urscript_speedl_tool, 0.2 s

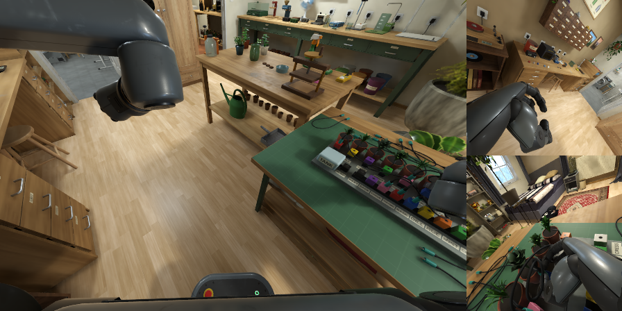R 670 454 266, 33 55 77, 81 26 -53, 0, tips 17 34 108, 25 56 109, 6 44 66, -13 41 58. L -254 182 371, -21 40 89, 90 -27 33, 5, tips 17 -31 108, 25 -61 109, 6 -44 75, -13 -40 66. Base. Head -1 47. Camera 527, 0 74 68, 100 0 0

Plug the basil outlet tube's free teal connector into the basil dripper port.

speedl(in_tool([0.002, -0.002, -0.003, 0.04, 0.39, -0.19]), a=5) # right
rq_move(255) # right
set_thumb([0.004, 0.011, -0.002]) # right
set_index([0.000, -0.007, -0.001]) # right
set_middle([0.000, 0.003, -0.005]) # right
set_ring([-0.001, 0.005, -0.005]) # right
speedl(in_tool([0.000, 0.000, 0.000, 0.00, 0.00, 0.00]), a=5) # left
rq_move(243) # left
set_thumb([0.000, 0.000, 0.000]) # left
set_index([0.000, 0.000, 0.000]) # left
set_middle([0.000, 0.000, 0.000]) # left
set_ring([0.000, 0.000, 0.000]) # left
set_base([0.000, 0.000, 0.00])
set_head([0.00, 0.00])
